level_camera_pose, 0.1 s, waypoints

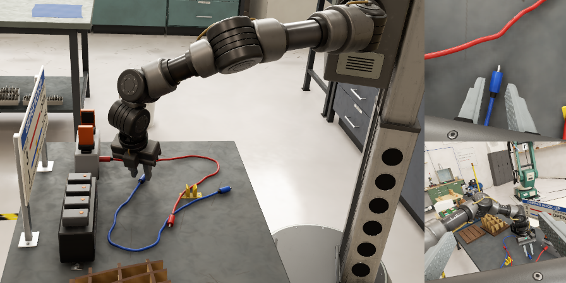R 174 236 1497, -43 7 -90, -90 -3 43, 110. L -126 737 1150, 10 93 35, 96 0 -27, 28. Camera 766, 4 48 88, 100 -8 0
R543559624457507410410497543110 L468684538510593535596500473028

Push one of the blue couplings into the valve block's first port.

L469688539510594533596500472028
